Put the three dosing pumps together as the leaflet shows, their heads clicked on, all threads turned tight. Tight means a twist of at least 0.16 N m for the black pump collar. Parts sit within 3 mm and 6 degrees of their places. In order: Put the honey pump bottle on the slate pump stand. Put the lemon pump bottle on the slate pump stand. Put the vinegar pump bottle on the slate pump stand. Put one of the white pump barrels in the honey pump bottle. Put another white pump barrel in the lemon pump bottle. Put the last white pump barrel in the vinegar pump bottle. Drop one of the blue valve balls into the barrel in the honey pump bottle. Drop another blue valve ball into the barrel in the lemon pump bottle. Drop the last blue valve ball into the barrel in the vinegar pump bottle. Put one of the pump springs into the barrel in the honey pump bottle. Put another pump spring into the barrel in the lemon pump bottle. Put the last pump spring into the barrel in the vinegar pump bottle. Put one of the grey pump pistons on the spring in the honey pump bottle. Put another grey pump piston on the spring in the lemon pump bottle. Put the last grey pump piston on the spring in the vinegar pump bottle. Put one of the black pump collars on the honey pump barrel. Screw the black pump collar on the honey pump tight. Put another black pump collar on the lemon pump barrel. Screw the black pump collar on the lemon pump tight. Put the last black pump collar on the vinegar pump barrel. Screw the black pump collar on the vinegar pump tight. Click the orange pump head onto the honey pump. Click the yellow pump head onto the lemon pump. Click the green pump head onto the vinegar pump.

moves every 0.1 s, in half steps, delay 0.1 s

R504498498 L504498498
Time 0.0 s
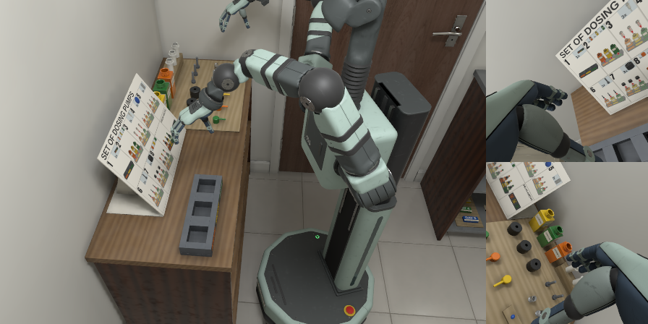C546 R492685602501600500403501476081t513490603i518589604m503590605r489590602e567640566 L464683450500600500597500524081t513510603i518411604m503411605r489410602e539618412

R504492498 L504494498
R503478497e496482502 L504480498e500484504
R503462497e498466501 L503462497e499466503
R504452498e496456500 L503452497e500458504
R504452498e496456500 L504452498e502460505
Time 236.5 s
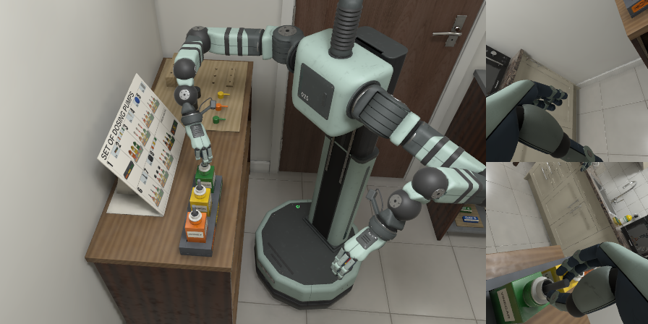C546 R469719461498600492541494409021t513523604i520556605m505556605r492534555e463669552 L564716371500600501587500549081t513510603i518411604m503411605r489410602e645681399

R502464504
R502456504
R501460502
R501472502
R501486502
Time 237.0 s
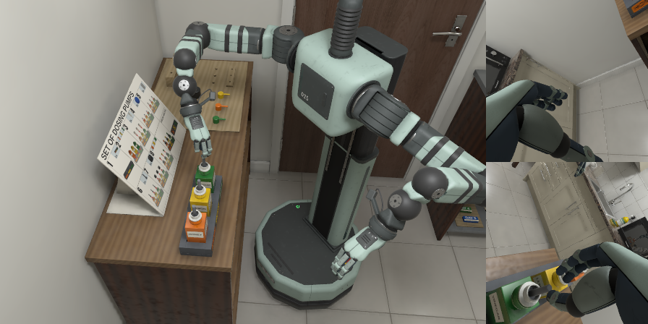C546 R469710461498600492541493409021t513523604i520556605m505556605r492534555e463665552 L564716371500600501587500549081t513510603i518411604m503411605r489410602e645681399

hold
hold
hold
B500504500
B499515502
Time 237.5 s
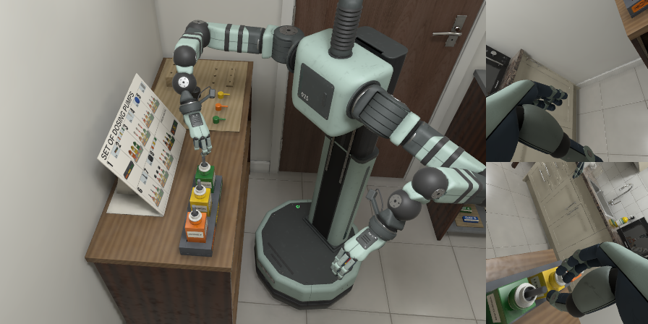C546 R469708461498600492541494409021t513523604i520556605m505556605r492534555e463664552 L564716371500600501587500549081t513510603i518411604m503411605r489410602e645681399

R503498501 B497529503
B496539504
B496542504
B497537504
B498524503
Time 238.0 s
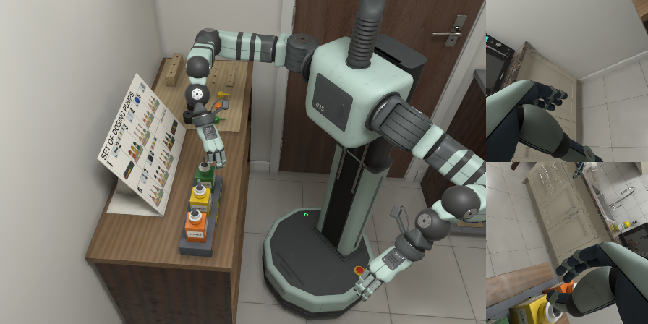C546 R482708445498600493542494409021t513523604i520556605m505556605r492534555e472664538 L578717355500600501586500550081t513510603i518411604m503411605r489410602e656682388

hold
hold
hold
hold
L509504491500498500500
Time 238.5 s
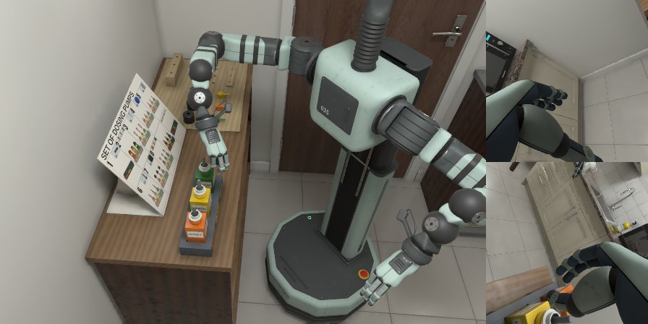C546 R482708444499600492542493409021t513523604i520556605m505556605r492534555e476664534 L579715355500600500586500550081t513510603i518411604m503411605r489410602e660681383

hold
hold
hold
hold
hold
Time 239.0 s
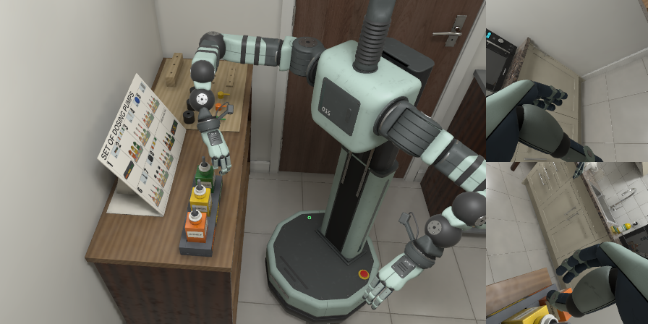C546 R483708442498600492542494410021t513523604i520556605m505556605r492534555e475664533 L580716353500600500586500551081t513510603i518411604m503411605r489410602e660681383

R499494512500506500500
R496488526500512500500t500497500i500503500m500503500
R487486554499520498500t500496500
R477490580501528497500
R470494599501532497500t500496500i500504500m500504500
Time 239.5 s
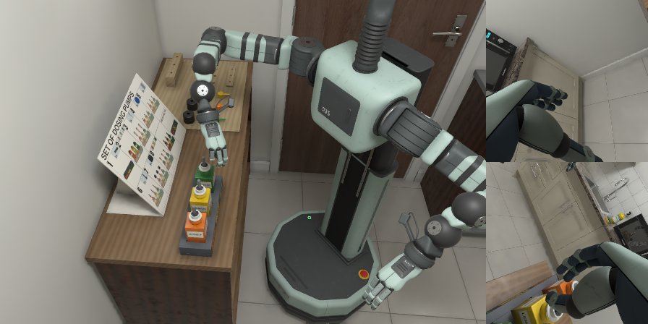C546 R481706450498600493531493405026t513520604i520559605m505559605r492534555e477663540 L580716353500600500586500551081t513510603i518411604m503411605r489410602e660681383

R468498604501534497500i500502500m500502500
R468504604500536496500t500495500i500505500m500505500
R467508602501536497500t500498501i500502500m500502500
R467512602503536497500t500495501i500505500m500505500
R467514602503536497500t500498500i500502500m500502500
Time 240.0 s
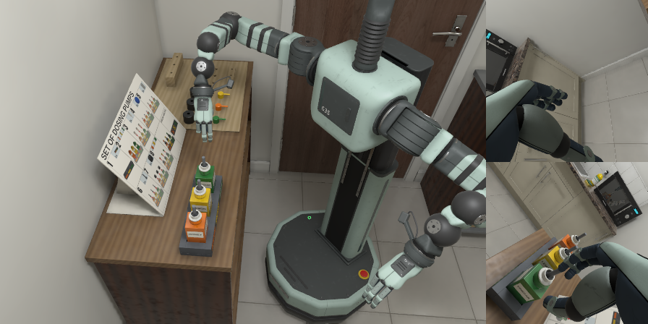C546 R471707478499600494498494400036t513515604i520563605m505563605r492534555e489664566 L580716353500600500586500551081t513510603i518411604m503411605r489410602e660681383

R467518602501536497500t500495500i500505500m500505500
R466520601502536499500t500499500i500501500m500501500
R467524598504536498500t500496500i500504500m500504500
R468526595504538498500t500499500i500501500m500501500e559498539
R470530594502538499500t500495500i500504500m500504500
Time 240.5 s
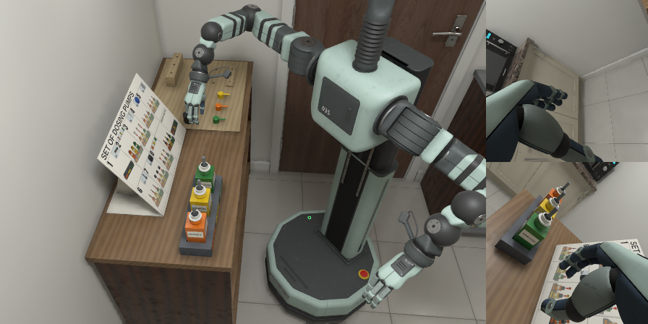C546 R461713505499600496463496407045t513511604i520568605m505568605r492534555e507665583 L580716353500600500586500551081t513510603i518411604m503411605r489410602e660681383

R470532594502536499500t500499500i500501500m500501500
R471536592502536499500t500496500i500504500m500504500
R472540589504536498500t500495500i500505500m500505500
R472544589504536498500
R474548588502536499500
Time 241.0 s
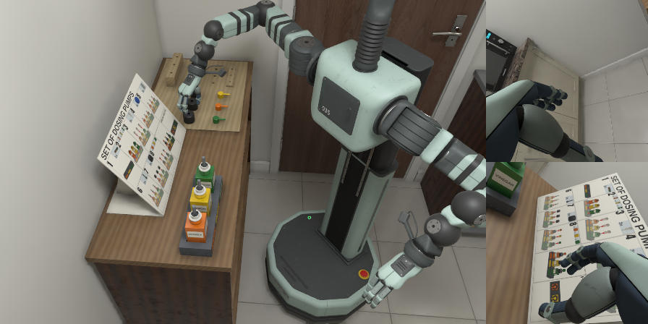C546 R452723531500600498433499425055t512506604i520573605m505573605r492534555e520665590 L580716353500600500586500551081t513510603i518411604m503411605r489410602e660681383

R475552586502536499500
R478558582503536501500
R482564572503534501500
R487566559503530501500e497498499
R493552534503518501500
